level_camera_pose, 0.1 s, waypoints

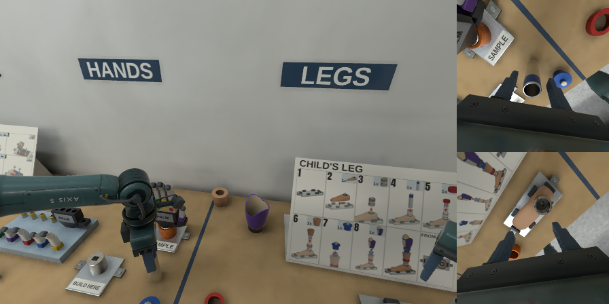R 417 408 226, 0 100 -1, 66 -1 -75, 74. L -192 474 345, -2 100 0, 33 0 -94, 57. Base. Camera 571, 0 47 88, 100 0 0
R604602306500600499566499425074 L452618336498600500533500406057 B500500500

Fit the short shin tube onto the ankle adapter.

R605602306500600500566500425074 L452618337498600501534502406057
